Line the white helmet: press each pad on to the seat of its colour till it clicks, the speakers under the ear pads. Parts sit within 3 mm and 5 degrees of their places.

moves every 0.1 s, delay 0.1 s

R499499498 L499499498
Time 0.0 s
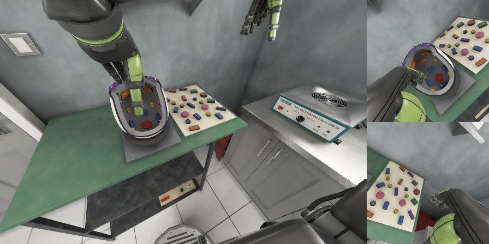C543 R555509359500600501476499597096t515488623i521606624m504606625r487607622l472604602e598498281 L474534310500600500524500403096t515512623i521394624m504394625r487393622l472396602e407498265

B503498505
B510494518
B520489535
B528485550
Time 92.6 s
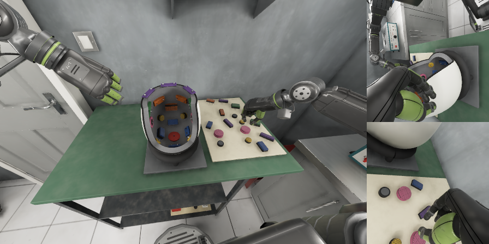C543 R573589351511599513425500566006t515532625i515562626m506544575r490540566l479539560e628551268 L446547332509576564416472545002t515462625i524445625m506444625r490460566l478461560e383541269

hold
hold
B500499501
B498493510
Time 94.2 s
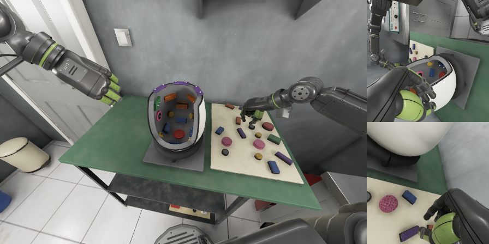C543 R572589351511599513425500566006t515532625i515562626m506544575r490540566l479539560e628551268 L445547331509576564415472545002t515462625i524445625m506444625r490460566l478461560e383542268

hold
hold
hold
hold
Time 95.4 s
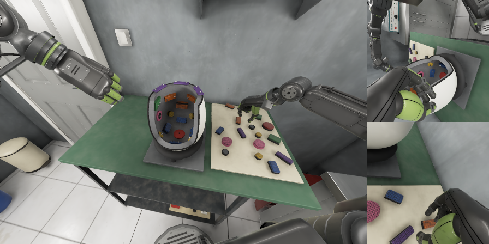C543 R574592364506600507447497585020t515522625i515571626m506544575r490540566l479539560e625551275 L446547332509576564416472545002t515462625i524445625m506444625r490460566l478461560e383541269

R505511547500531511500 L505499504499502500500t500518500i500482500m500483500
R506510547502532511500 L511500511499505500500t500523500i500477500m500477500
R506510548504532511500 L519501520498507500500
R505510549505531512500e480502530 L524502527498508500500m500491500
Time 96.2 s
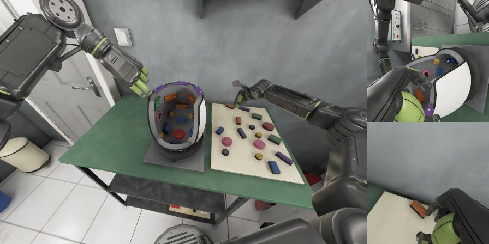C543 R578602406478595522539488591021t515522625i515571626m506544575r490540566l479539560e610554299 L463548350520580557425475562050t515486625i524421625m506421625r490460566l478461560e401539285

R504506532509521510500 L520501523501504500500
R502507524508516508500 L515501518502503500500
R501509513505509504500 L510504513
R500510504502503501500 L505507508e511497505
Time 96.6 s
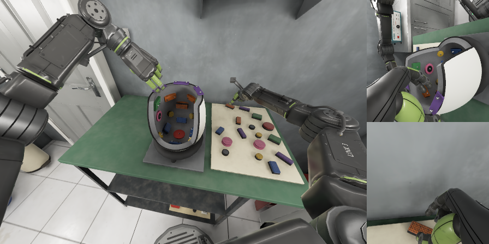C543 R580606420473588539564486575021t515522625i515571626m506544575r490540566l479539560e600559308 L472549360524579556429475566050t515486625i524421625m506421625r490460566l478461560e416536292

R500506499501501500500 Le504497502
L500500498
L499499498
hold
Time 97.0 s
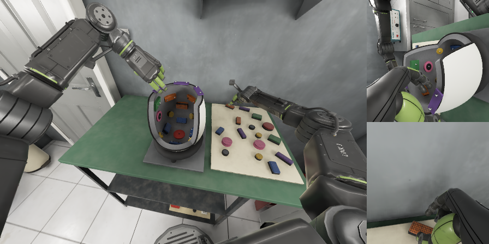C543 R580609421473587541565486574021t515522625i515571626m506544575r490540566l479539560e598561309 L473551362524579557429474565050t515486625i524421625m506421625r490460566l478461560e418536293

R499500499 Lt501498500
R498505499 L501503500t501489499i499505500m500504500r500500499l501500499
R498511499 L502507502t500497500i500503500m500503500r499500500l501500500
R499512499 L503511505t501487498i499507499m500507499r500500499l501500499
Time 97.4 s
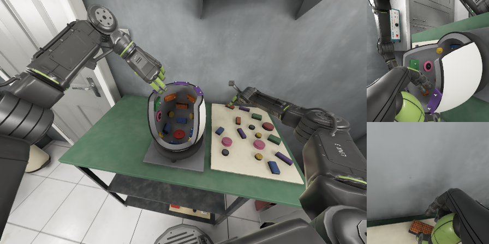C543 R580611421473587540566486574021t515522625i515571626m506544575r490540566l479539560e598562309 L473553363524579557429474565043t515480624i523423625m506422625r490460566l479461559e418536293

R499509499t500502500i500498500 L504513508t500503500i501500500m500501500r500500501l500500501
R499507498500501500500 L503512508i500499500m500499500
R499504498t500507500i500494500 L503510506
R499501498i500494500 L502508504
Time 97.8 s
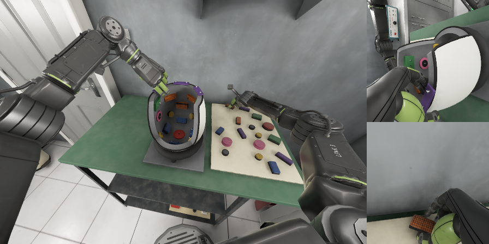C543 R580616421473587541566486574018t515523625i516570626m506544575r490540566l479539560e597564309 L475558366524579557429474565041t515481624i524424625m506424625r490460566l479461560e421539294

Rt500507498i500493498m500500499 L500506503500500500500
Rt502523493i503479493m500500497r500500498l500501498 L500504501t500501500
Rt501519494i502483494r500500497l501500497 Lt500495500i500504500m500505500r500500499
R499495499i502484495m500500497l501500497 L500500499
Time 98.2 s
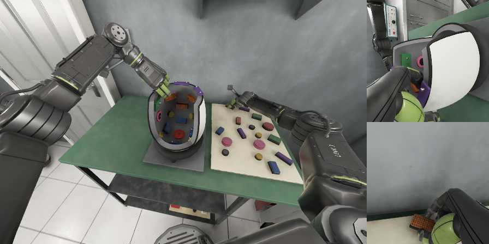C543 R580617421473587541566486574010t516529624i516564625m506544573r490540565l479539559e596564310 L476561368524579557429475566043t515482624i523424625m506424625r490460567l479461560e424540295

R499491499t501517495m500500497r500500497l501500497 Li500504500
R499486499t501514496i502487496m500500497r500500497 Lt500496500i500504500m500505500
R499483498m500500497l500500498e501491500 Lt500497500i500504500
R499488498t501513497i502488497m500500497r500500497l500500498 Lt500497500i500504500m500505500
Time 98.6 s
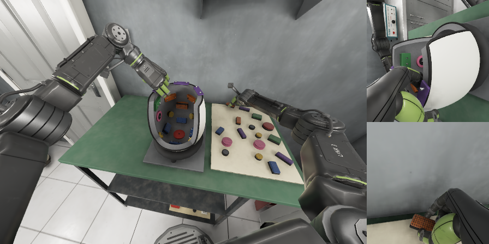C543 R580613421473587541566486574010t515529624i515564625m507544569r491540561l479539555e597563309 L476561369524579557429474566032t515476624i523429625m506430625r490460566l479461560e424540295

R499495498t501512497i502489497m500500497l500500498 Lt500496500i500504500m500505500
Rm500500497r500501497l500501498 Li500504500m500505500
Rt501511497i502490497m500500497l500501498 Lt500496500i500504500m500499500
Rt501510497m500500497r499501498 Lt500496500i500499500
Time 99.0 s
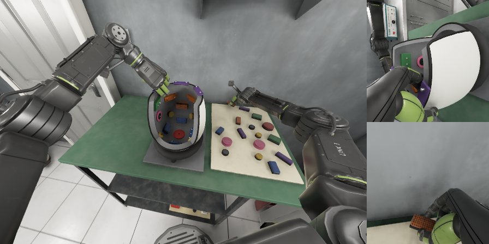C543 R580611421473587541566486574011t515529624i516565625m507544566r491541558l479540553e597561309 L476561368524579557429474566024t515472624i524433625m506434626r490460566l479461560e424540295

Ri501491498m500501498r499501499l500501499 Lt500496500
Ri501490498l500501499 Lt499496500
Rt501512497i501489497r500501499 Lt499496500
Rr500502499 Lt500496500
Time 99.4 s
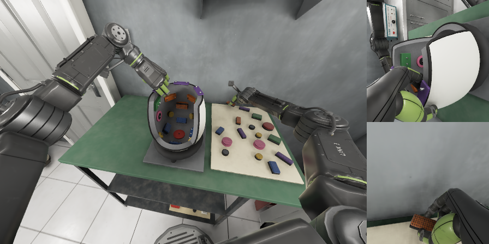C543 R580611421473587541566486574011t515529624i516565625m507545563r490542557l478541551e597561309 L476561369524579557429474566021t515468624i524432625m506431626r490460566l479461560e424540295

Rt501511498 Lt500501500m500501500
Rt501510498i501490497 L499499497t502480492i499511497m500511496r500500499l500500498
Lt505462480i498521493m499521491r500500497
Ri501491498 Lt508451466i497528488m499527486l501500497
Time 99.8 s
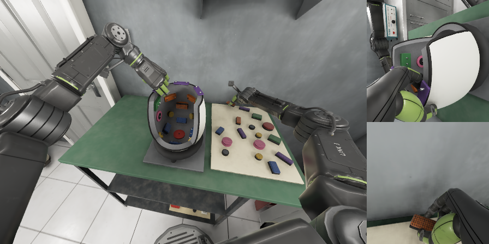C543 R580611421473587541566486574011t515528624i515565625m507545563r490543556l478541551e597561309 L476561368524579557429474565017t515466624i524433625m507433625r490460565l479461559e423540295

Rt501509498i501492498 Lt508452468r500500497
Ri501493498 Lt508452467r500500497l501499497
Rt501508498 Li489525489m502523488r500500497
R497492497500499499500t501507498i501494498 Lr500500497l500500498
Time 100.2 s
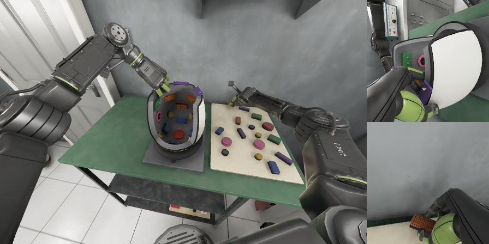C543 R580611421473587541566486574011t515528624i515565625m507545563r490543556l478541551e597561309 L476561368524579557428475565016t518467624i532436624m502436624r490460561l479460556e423540295

R494482496500498497500i501493498m500500501r500500501 L497501496t505450466i488526489r500500497l500500498
R488472490500494493500t500508498i501492498 L497502495m496522489l500500498
R478466482500488488500t501511497i502489497 L497502495
R470462476501485484500t501513497i502487497m500500499r500500499 L499501495t505450465m494521490r500499498l500499498
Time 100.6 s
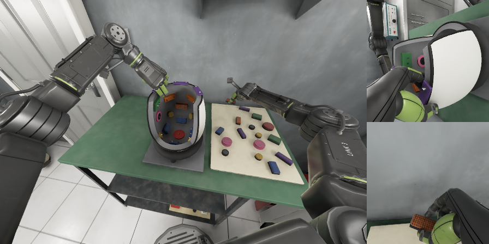C543 R576603418478589539559481578011t515528624i515565625m507545564r490543557l478541551e599558308 L476561368524578557428475565016t518466624i527435625m512436624r490460558l479460553e422540295

R465459472502483481500t501515496i502486496 L501501495
R462458470503482480500t502518495i503483495e507482494 Le504500501
R460457469504481479500t502519494i503481494e505481495 Lt508450466m497522489r499499499l500499499
R461458468505482479500t502520493i503480493e502483497
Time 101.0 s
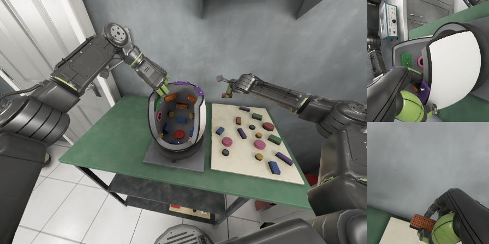C543 R562585406495592539529464588011t515529624i516565625m507545563r490543556l478541551e605551304 L476561368524579557428475565015t515466624i526435625m508435624r490459557l478459552e423540295

R461459468506482479500t502521493
R462462470506482479500i503479493 Lr500498499
R465466472506483480500t502520494i503481494
R467470474507484480500t502518494i503482494
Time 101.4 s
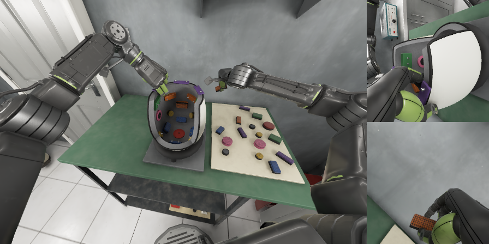C543 R546567394513586549492452587010t515529624i515564625m507545563r490543556l478541551e605543303 L476560368524578557428475565015t516466624i526435625m511436624r490458556l478458551e423540295

R467471474508484478500t501514496i502486496
R467472474508484476500t500507498i501493498l500501500e491482505 Lt509450465
R467474473509484474500t500505499i501495499m500500501
R468476473509483473500m500500502r500500501l500500501
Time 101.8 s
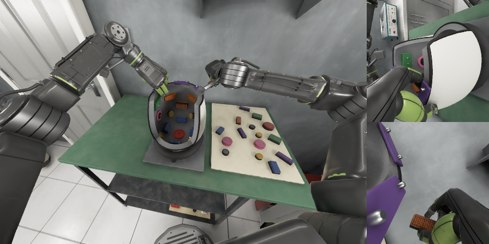C543 R533555383528572564454452575011t515529624i515565625m507545563r490543556l478542551e603538304 L476560368524578557428475565015t516466624i526435625m511436624r490457555l478458551e423540295

R469480473509483472500t501506499i501494499r500499502l501499502
R470482474509484471500t501507498i501493498
R471485475509485471500e484481505
R473489476508486471500e484479503
